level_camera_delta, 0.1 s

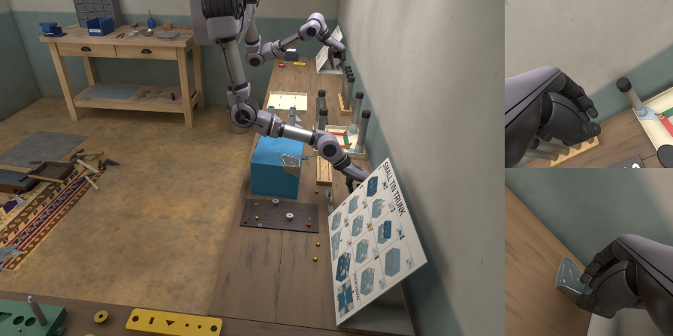R 384 765 987, 10 97 -21, 99 -11 -7, 17, tips 15 31 125, 22 62 126, 5 63 125, -11 40 66, -27 38 59. L 402 501 1668, 5 100 0, -100 5 5, 6, tips 16 -36 125, 21 -58 125, 5 -57 125, -11 -40 66, -27 -38 59. Base. Camera 1623, 0 55 84, 100 0 0

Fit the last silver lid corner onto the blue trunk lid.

R504511496500501500499t500500500i500500499m500499500r500500500l500500499 L500500500500500500501t500500500i500500500m500500500r500500500l500500500 B500500500
